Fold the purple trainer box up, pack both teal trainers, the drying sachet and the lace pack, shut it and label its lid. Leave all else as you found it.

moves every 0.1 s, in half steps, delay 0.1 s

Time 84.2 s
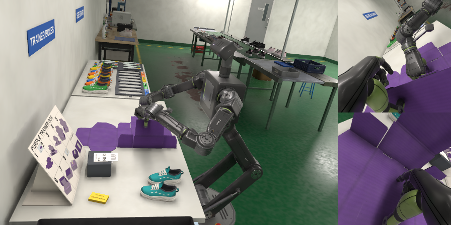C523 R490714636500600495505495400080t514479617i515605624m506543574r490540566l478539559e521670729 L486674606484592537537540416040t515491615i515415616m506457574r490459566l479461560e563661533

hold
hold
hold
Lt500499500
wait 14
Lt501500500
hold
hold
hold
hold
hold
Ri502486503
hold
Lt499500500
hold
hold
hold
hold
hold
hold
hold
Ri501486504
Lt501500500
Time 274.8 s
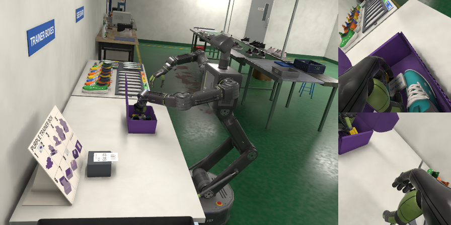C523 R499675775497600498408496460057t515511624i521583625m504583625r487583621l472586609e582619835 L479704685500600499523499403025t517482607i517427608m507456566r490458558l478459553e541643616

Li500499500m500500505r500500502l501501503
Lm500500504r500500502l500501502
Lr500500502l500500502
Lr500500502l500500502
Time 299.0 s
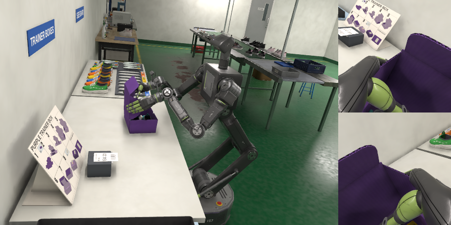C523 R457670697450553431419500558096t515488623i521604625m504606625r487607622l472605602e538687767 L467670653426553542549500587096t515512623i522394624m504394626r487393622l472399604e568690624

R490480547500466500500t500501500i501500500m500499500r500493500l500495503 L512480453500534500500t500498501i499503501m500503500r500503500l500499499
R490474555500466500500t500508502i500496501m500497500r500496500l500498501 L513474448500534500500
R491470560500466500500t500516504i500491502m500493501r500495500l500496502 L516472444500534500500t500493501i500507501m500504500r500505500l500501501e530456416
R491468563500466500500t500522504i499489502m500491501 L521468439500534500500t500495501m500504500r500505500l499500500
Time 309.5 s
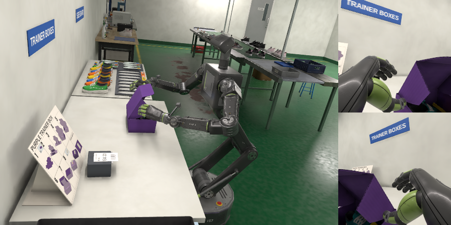C523 R467672722491544411420443480058t515510624i521583626m504583625r487584621l473585609e556683803 L488672635450543575579558520057t514489625i521417625m504417625r488417622l473414609e600654574

Le503518507
Le505518505
L502496500e505516505
Le503514507
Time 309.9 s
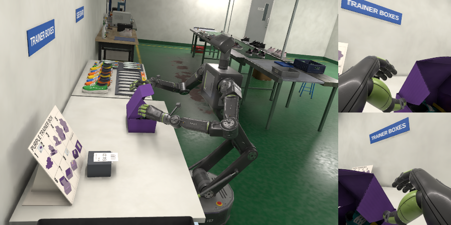C523 R467672722491544411420443480058t515510624i521583626m504583625r487584621l473585609e556683803 L488672635450543575579557520057t514489625i521417625m504417625r488417622l473414609e601658576

Le503514507
hold
Le503512505
Le503516507
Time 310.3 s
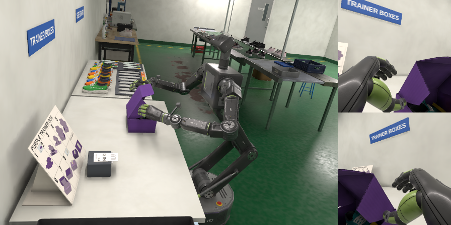C523 R467672722491544411420443480058t515510624i521583626m504583625r487584621l473585609e556683803 L488672635450543575579557520057t514489625i521417625m504417625r488417622l473414609e602661577

hold
Le501514506
Le502516509
Le502516509
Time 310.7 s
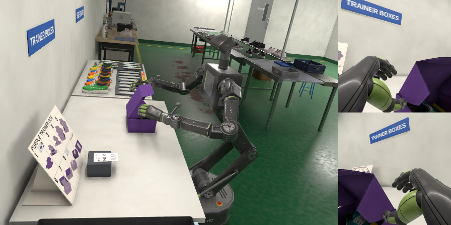C523 R467672722491544411420443480058t515510624i521583626m504583625r487584621l473585609e555683803 L488672635450543575579557520057t514489625i521417625m504417625r488417622l473414609e603664578

Le503514507
hold
hold
R502490500 L498498502496502501500t501501500i500499500m500499500r500498500l500499500
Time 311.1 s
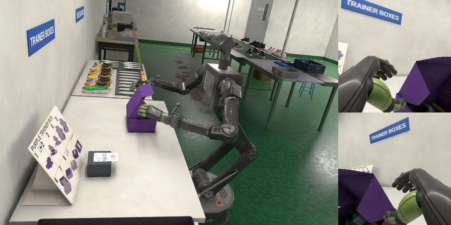C523 R467672722491544411420443480058t515510624i521583626m504583625r487584621l473585609e556683803 L488672635450543575580557520057t514489625i521417625m504417625r488417622l473414609e603666580

R504454493498500502500 L485502501486508499500t501503500i500497500m500497500r500497500l500498500
R508416483e472454527 L471506500474512497500t500506500i500495500m500495500r500495500l500496499
R511398478 L465506499468516495500
R512398474504502499500i500501499l500501500 L466506497468516495500t500505500i500495500m500495500r500495500l500496499
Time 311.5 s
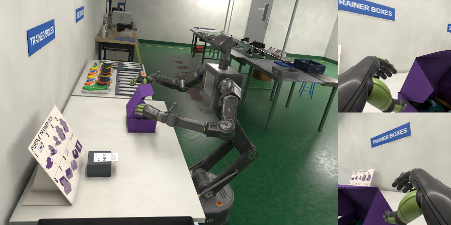C523 R468660719491543410421442481058t515510624i521583626m504584625r487584621l473585609e552678805 L484673635456554572581558507066t515493625i521413625m504413625r488412622l473410609e598662578

R514416462513504495500 L468506497470516496500e449468501
R517434450522504490500t500499500i500501500m500501500r500501500l500501500 L469504500470516496500t500505500i500496500m500495500r500495500l500496499
R516460446527508487500l500501500 L469506500468514495500i500497500
R512480445531510488500t500498500i500501500m500502500r500502500l500501500 L467506499468514497500t500505500i500495500m500495500r500495500l500496498
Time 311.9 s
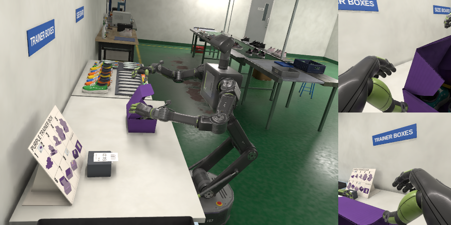C523 R470644710491554417418449476059t515510624i521584625m504584625r487584621l473587609e542662810 L477675635466570563583554484076t515499625i521408626m504408625r488407622l473406608e586653578

R509490447533510487500 L467506499468516497500
R509494447533510487500t500498500i500501500l500501500 L467506501468516495500t500505500i500495500m500495500r500495500l499494498
R511498447533510489500i500501500 L469506502468516495500
R511498447533508489500i500501500m500501500r500501500l500501500 L469508502470516498500t500504500i500496500m500495500r500495500l499495497
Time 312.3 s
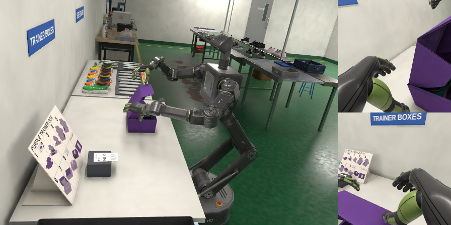C523 R472643699492574433411464471062t515508624i521585625m504585625r487586621l472588609e529656800 L470678634476585547581545462088t515505625i521401626m504402625r488401622l473402606e575648581

R511498447533508487500i500501500 L469508502470516498500t500503500
R511498447533508487500t500499500i500501500m500502500r500502500l500501500 L467508503468516495500t500504499i500496499m500495500r500495500l500497499
R511498447533508487500i500501500 L468512506468516495500l500499500
R511498447533508487500t500498500i500502500l500501500 L470518508468516497500t500504499i500496499m500496500r500496500l500499499
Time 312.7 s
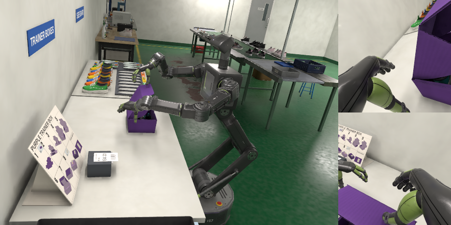C523 R474644689496587451407479470064t515507624i521586625m504587625r487587621l472589609e518648784 L463681634482593532577533445096t515509624i521398625m504397625r488397622l472398604e563643588

R511498447533508489500 L474534515472514498500r500498500l500498499
R512498445533510489500t500498500m500501500r500501500l500501500 L478548526478512497500
R510500445533510487500e486442401 L489560532488506498500
R510500445533508487500i500501500m500502500r500502500l500501500e494432405 L499564535
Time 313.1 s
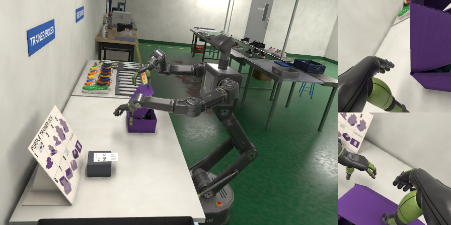C523 R476645678503597474404496473067t515506624i521588625m504588625r487588621l472590609e511637764 L457688636487598514571519432096t515512623i521394624m504394625r488393622l472396602e553642597

R511502447533508489500t500499500e503426407 L509560533
R510500451531508488500e513432411 L515552534500500502500
R507498469520506494500e512458435 L524536530
L531522527
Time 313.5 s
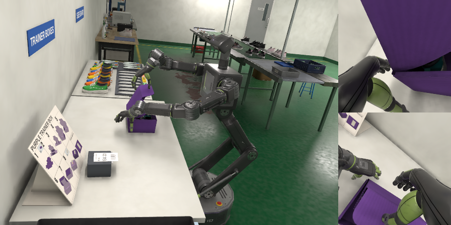C523 R478645666513599501403513481069t515505624i521589625m504589625r487590621l472590609e511622744 L459703644487598512570517431096t515513623i521394624m504394625r488393622l472396602e552648600

R501498504500500500500 L521508517
L508502510
hold
L503498503
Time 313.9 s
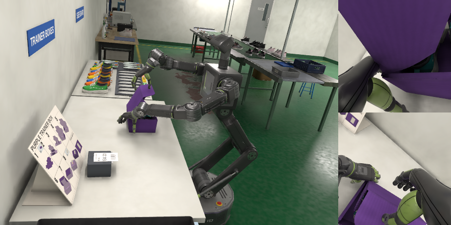C523 R478645666514599502403514482070t515505624i521589625m504589625r487590621l472590609e512620741 L462705646487598512570518431096t515513623i521394624m504394625r488393622l472396602e554649598

hold
hold
hold
hold
R503498505 L499498504
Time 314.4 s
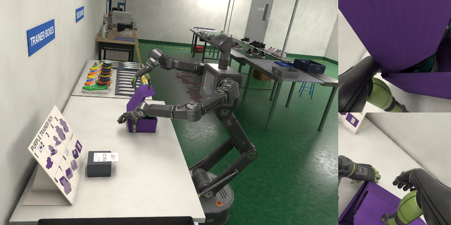C523 R478646666513599502403514482070t515505624i521589625m504589625r487590621l472590609e512620741 L462705646487598512570518431096t515513623i521394624m504394625r488393622l472396602e554649598

hold
hold
R501498504
hold
R507504504
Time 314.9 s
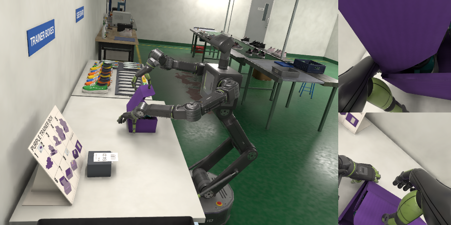C523 R478646666513599502403514482070t515505624i521589625m504589625r487590621l472590609e512620741 L462705647487598512570518431096t515513623i521394624m504394625r488393622l472396602e554649599

R519518508500498500500
R527530510500498502500e495506522
R529534510500498502500e496500528
R530532511500498502500
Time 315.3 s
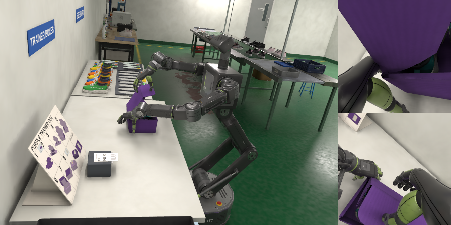C523 R482650667512599502403513480070t515505624i521589625m504590625r487590621l472590609e511622744 L462705647487598512570518431096t515513623i521394624m504394625r488393622l472396602e554649599

R531534509500500502500
R531536509499500506500
R531534509498500512500
R529532508496500518500
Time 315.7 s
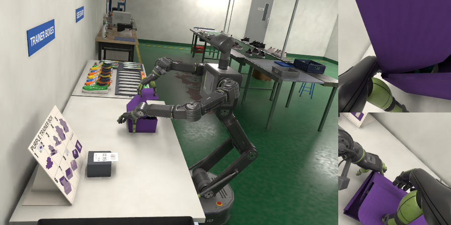C523 R488658669509600502402509480070t515504624i521589625m504590625r487590621l472590609e511625748 L462705647487598512570518431096t515513623i521394624m504394625r488393622l472396602e554649599

R529530508494500527500
R527530508493500535500
R523532507492500537500
R517534506492500537500t500501501
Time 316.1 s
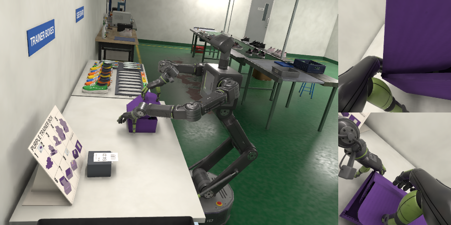C523 R493664669490599498403490480071t515503624i521589625m504590625r487590621l472590609e510630752 L462705647487598512570518431096t515513623i521394624m504394625r488393622l472396602e554649599

R511536504494500538500t500502501
R503536503495500536500e501516496
R494536499493500531500t500504500e504528493
R486536497495500525500e505538495
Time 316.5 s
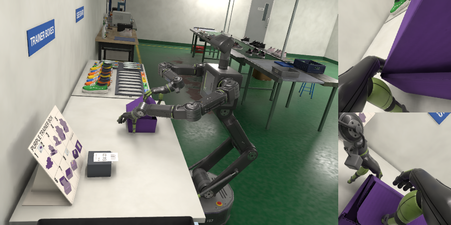C523 R494673670461592492410460482072t515502625i521589625m504590625r487590621l472590609e511634752 L462705646487598512570518431096t515513623i521394624m504394625r488393622l472396602e554649599

R480538498497500514500t501504500e504532501 Li500501500
R480538500498500510500t501505500e504526499
R485540501497500516500t502505500e505528497
R496534501496500520500t501506500e506526491 L503496503i501500500
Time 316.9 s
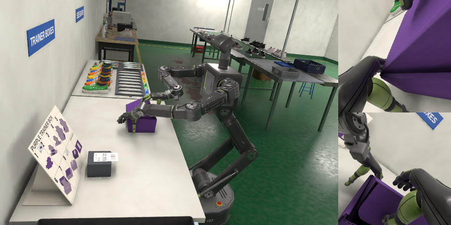C523 R490681669451586490415450483072t514503624i521589625m504590625r487590621l472590609e511641751 L462705646487598512570518431096t515513623i520395624m504394625r488393622l472396602e554649599

hold
R497504503t502505501
Rt502505501
hold
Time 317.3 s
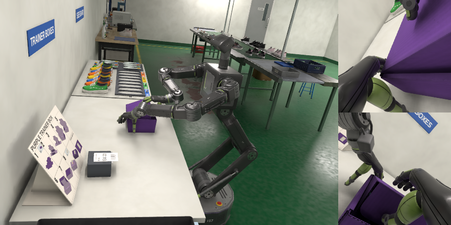C523 R490684669445583488419444483070t515504624i521589625m504590625r487590621l472590609e512644751 L462705646487598512570518431096t515513623i520394624m504394625r488393622l472396602e554649599

R496500501501502494500 Li502500500
R498502502504502480500 Li502501500
R499502504507502469500 Li501503501
R501502504507500465500 Li501504501
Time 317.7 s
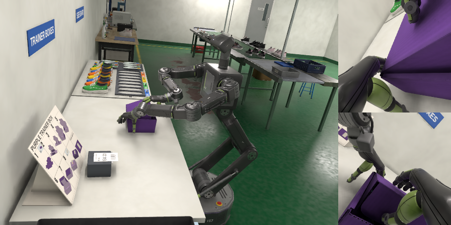C523 R490684669451586490415450483069t515505624i521589625m504590625r487590621l472590609e512644751 L462705646487598512570517431096t515513623i521395624m504394625r488393622l472396602e554649599

R507500506507500467500t501495501i500508500m500508500r500508500l500508497e496486507 Li500505502
R519500508505500475500t501493501i500509500m500508500 Li500505502
R528500512504500480500t500492500i500511500m500510500r500509500l500508496 Li500505501
R534500513504500480500t499489498i500509499m500513500r500509500l500508496 Li500504501
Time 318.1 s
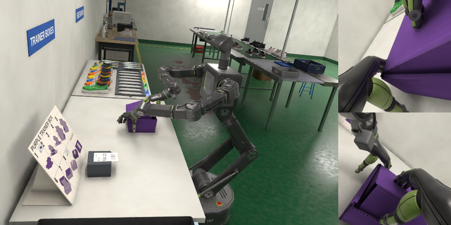C523 R493685670471596494406471481082t516500625i521597625m504597625r487596621l472596607e511642753 L462705647487598512570518431096t515513623i521399625m504394625r488393622l472396602e554649599

R530508512504500482500t499491498i500508497m500510500r500508500 Li500497499
R523524509i500505498m500505500r500505500l499506497 Li500493498
R515528507m499501500 Li500493498
R509516504i500501499m499498500
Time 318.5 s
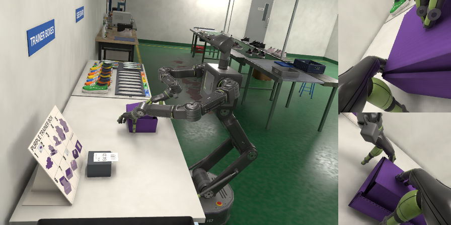C523 R499687671481598496404481480096t515489623i521609623m505612625r487607621l472603603e512643754 L462705647487598512570518431096t515513623i521398625m504394625r488393622l472396602e554649598

R503504503500502498500t500499500i500499500m499496501r500499500
Ri499498501m499494501
R502498502500500498500m500494501
Ri500499500m500493501
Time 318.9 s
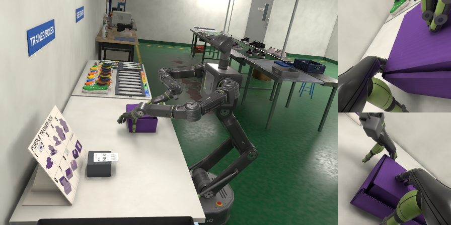C523 R500690672482598496404481480096t515488623i521608623m504611624r487607621l472604602e512645753 L462705647487598512570518431096t515513623i521394624m504394625r488393622l472396602e554649599

Rm500493501
R502504502i500498500m500493501
R503508503i500499501m500493502
R503510503
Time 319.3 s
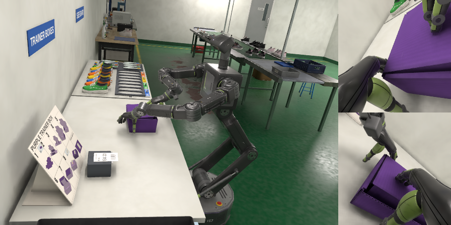C523 R500690672482598496404482480096t515488623i521606623m504608625r487607621l472604602e512645753 L462705647487598512570518431096t515513623i521394624m504394625r488393622l472396602e554649598

Rm500494501
R502504502
R502506502
R502506502m500497501
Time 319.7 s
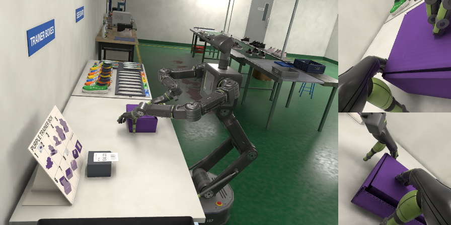C523 R500692672482598496404482480096t515488623i521606624m504605625r487607621l472604602e512646753 L462705647487598512570518431096t515513623i521394624m504394625r488393622l472396602e554649599

R502506502
R502506502
R502508502m500498500
Rm500499500
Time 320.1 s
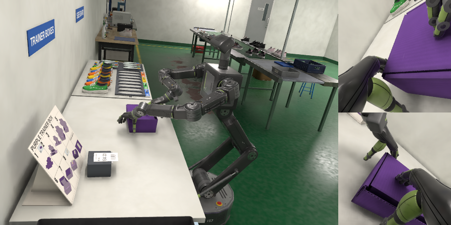C523 R500692672481598496404481480096t515488623i521606624m504605625r487607621l472604602e512647754 L462705647487598512570518431096t515513623i521394624m504394625r488393622l472396602e554649599

hold
hold
Rm501499501
Rm501499502
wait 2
Rm501500501
hold
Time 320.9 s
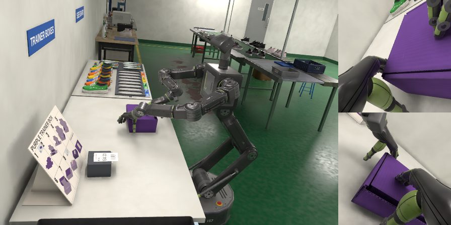C523 R500693672481598496404480481096t515488623i521606624m504605625r487607621l472604602e512647753 L462705647487598512570518431096t515513623i521394624m504394625r488393622l472396602e554649599

hold
hold
hold
Rm500501500
hold
hold
hold
hold
hold
hold
hold
hold
hold
hold
Rm501499501
hold
hold
hold
hold
hold
Rm500498501
hold
hold
Rm500498502
hold
hold
R500506502m500498501
hold
Rm500498500
hold
hold
hold
hold
hold
hold
hold
hold
hold
Rm501497501
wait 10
Rm500497501
hold
hold
hold
hold
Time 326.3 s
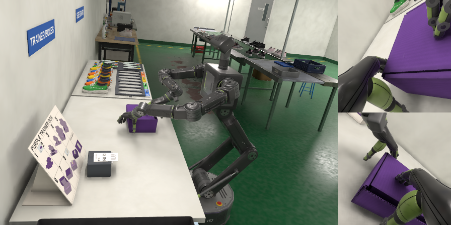C523 R500693672481598496404480480096t515488623i521606624m504606626r487607621l472604602e512647753 L462705647487598512570518431096t515513623i521394624m504394625r488393622l472396602e554649599

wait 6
Rm500497502
hold
hold
hold
Rm500497501
hold
hold
Rm500497500
hold
hold
hold
Rm501497501
hold
hold
hold
hold
hold
Rm500497502
hold
hold
hold
Rm500497501
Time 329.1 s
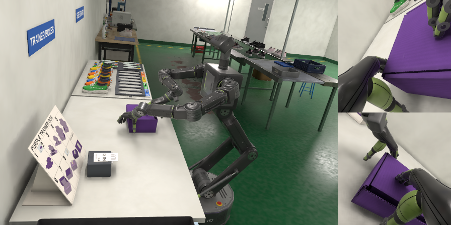C523 R500693672481598496404480480096t515488623i521606624m504606625r487607621l472604602e512647753 L462705647487598512570518431096t515513623i521394624m504394625r488393622l472396602e554649599

hold
hold
hold
hold
hold
hold
Rm500497500
hold
hold
hold
hold
hold
Rm501497502
hold
hold
hold
hold
hold
Rm500497501
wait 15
Rm500497500
hold
R502502502 L500496500
R502478502 L491478492
R499450504t500501500i500498500m500495501r500499500l500499500 L483454486500498500500
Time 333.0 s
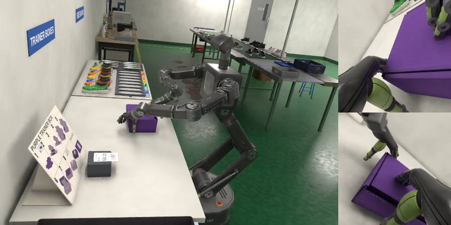C523 R500693672481598496404481480096t515488623i521606624m504607625r487607621l472604602e512647753 L462705646487598512570518431096t515513623i521394624m504394625r488393622l472396602e554649599

R491436512500490498500m500499501 L487430485
R485444523503478497500t500503501i500498501m500499500r500497500l500499501 L497418483t500499501i500501501m500501500r500501500
R476460534503470495500t500502501l500497502e498466567 L503414474500496502500
R472478537503468495500t500503501i500497501m500498499r500497500e503472574 L506422462501492506500t500496501i500504501m500504500r500504500l500503502
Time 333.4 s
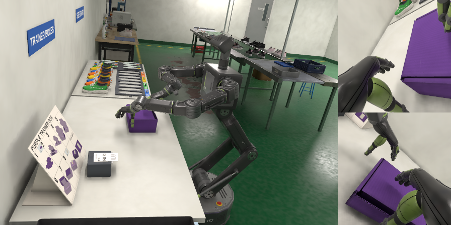C523 R498682674484599496405483473096t515489623i521604624m504603626r487605621l472603603e511641759 L459692642487598512571518432096t515513623i521394624m504394625r488393622l472396602e553643597

R469490538505466495500m500499500l500499501 L515452440503486513500t500492502i500506501m500502500
R469492538506464493500t500504500i500497500m500497500r500497500 L521484419506478520500t500494501m500503500
R470490537504466493500t500506501i500498500m500498500l500499501 L525504409505474524500t500497501i500501500m500501500r500504500l500503502
R470490537503466495500t500503500i500497500m500497500r500497500l500497501 L527510410505474524500t501493502i500504501m500503500r500507500l500505502
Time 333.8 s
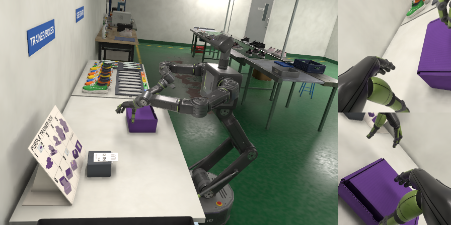C523 R492679682489599496415489449093t515493624i521600625m504601625r487601621l472601604e513636774 L461682630477596512576526440092t515506624i521401625m504397625r488397622l472398604e562639588

R469490538503464495500t500506501i500497501 L527512412507474524500t500498500i500504500m500505500r500504500l500503502
R469490538503464495500t500502500i500497500m500496500r500496500l501500500 L525512413507474524500t500495499i500504500m500509500r500504500l500505502
R469490538503466495500t500505500m500498500l500499501 L524512413505474524500t500496499i500503499m500505500r500504500
R471490539505466495500t500501499m500497500r500496500l500497502 L525512411505474524500t500496499i500504500m500505500r500504500l500506503
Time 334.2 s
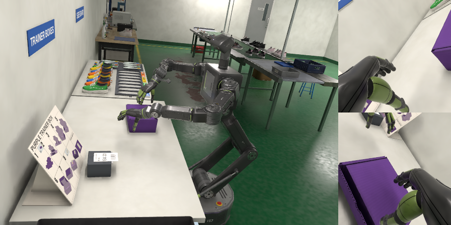C523 R485677690495600497431494428083t515499625i521596626m504597625r487598621l472599605e516633786 L465684610457590511580543457082t515501626i521405626m504403625r488403622l472404606e578643578

R471490539505466495500t500502500 L524512413507474524500i500504500m500505500r500504500
R469492538503466495500t500509501i500495501m500495500r500497500l500497501 L523512413507474524500t500498499i500505500m500505500r500504500l500506502
R469492538503466497500t500502500i500499500m500499500 L522512415505474524500i500504500m500505500r500504500
R472492537505466497500m500498500r500497500l500501500 L522512417505474524500t500494500i500505500m500505500r500508500l500505500
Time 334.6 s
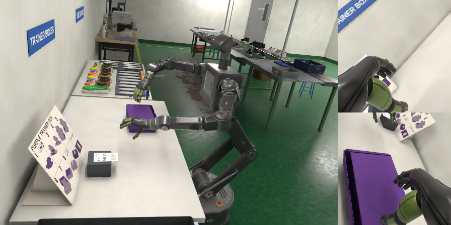C523 R478676698499600499451499413076t515503625i521594626m504594625r487594621l472595607e518632791 L469687590440580505577559475072t515497625i521410625m504410625r488409622l472410609e591649575

R472492537505466495500t499498499i500498499m500497500l500498501e495496493 L521510419505474524500i500505500m500505500r500504500l500504500e537584526
R472492535503466495500t500501500m500495500r500496500l500496502 L522512417505474524500t500493500i500505500m500505500r500505500l500504500e527586536
R472490537505466495500t500502500i500496500 L520508414503474523500t500496500i500505500m500505500r500505500l500504500e514594552
R472492537505466495500t500504500i500499500m500499500r500497500l501496501 L523510411503474523500t500494500i500505500m500505500r500507500l500504500e499594563
